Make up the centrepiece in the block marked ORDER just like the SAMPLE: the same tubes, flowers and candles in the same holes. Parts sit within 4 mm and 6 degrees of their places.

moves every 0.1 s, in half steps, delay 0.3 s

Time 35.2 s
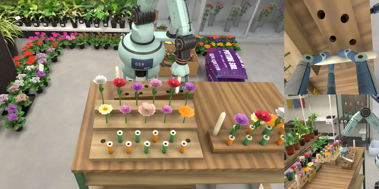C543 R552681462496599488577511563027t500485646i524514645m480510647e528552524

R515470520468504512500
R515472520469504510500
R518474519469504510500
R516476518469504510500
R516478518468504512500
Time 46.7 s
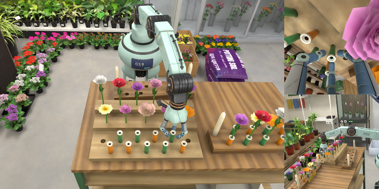C543 R539687388502599487597501526034t500475647i521513647m479513647e523609481

Rt500501501i499500501m501500501
Rt500502499i496498499m503498499
Rt500503501i497498501m503498501
Rt500504500i496498500
Ri497498501m503498501
Rt500503500m505497500
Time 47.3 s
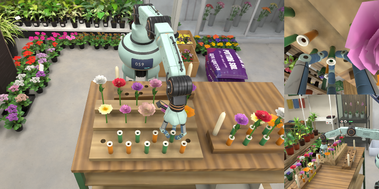C543 R539688388502599487597501526022t500480646i516509646m484510646e523609481

Rt500502499i497498498m504498498
Rt500506498i493496496m507496496
R500502500t500509496i488493493m511494493
Rt500509496
hold
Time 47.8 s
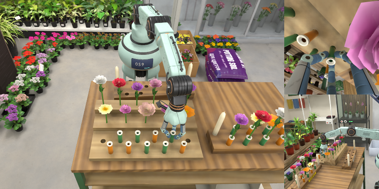C543 R539688388502599487597501526017t500483647i514508647m486508647e523609481

Ri490494494
Rm509494495
hold
R500498500t500510495i488493493m511493493
R500488500t500512494i485491492m514492492
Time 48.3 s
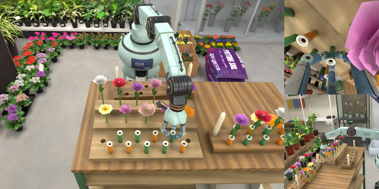C543 R539688388502599487597501526015t500484646i513508646m487508646e523609481

R500474500i485491491m515491491
R500462500i485490491
R500452500
R502432501
R503410504
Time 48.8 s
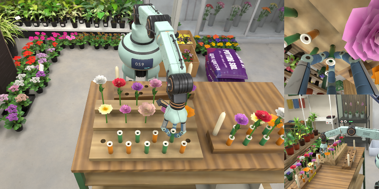C543 R539683388502599487597501526014t500484646i513508646m487507646e523607481

R508400515500498500500
R516402527
R525404540502496501500
R529414551
R532422559503498499500
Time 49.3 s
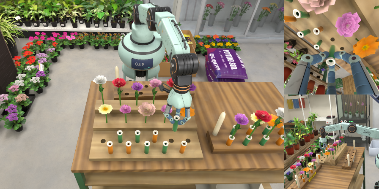C543 R541659391502599486596501527014t500484646i513508646m487507646e524596485

R531424570503496499500
R530434578
R527442583502496501500
R526454591
R521466596502496501500
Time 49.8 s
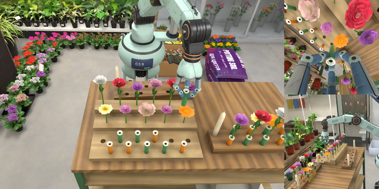C543 R549638408503599488596501530014t500484646i513508646m487507646e525571500

R520480600
R516494602503496499500
R514512602503496499500
R513528599
R514544593502496501500t500512494i486489492
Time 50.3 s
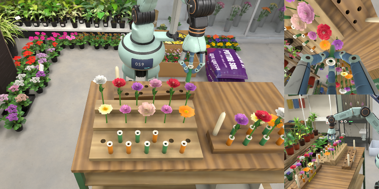C543 R555630435503599488594501533014t500484646i513508646m487507646e523552523

R515556586
R515570577503496499500
R514578564503496499500
R511590547
R509594533502498501500
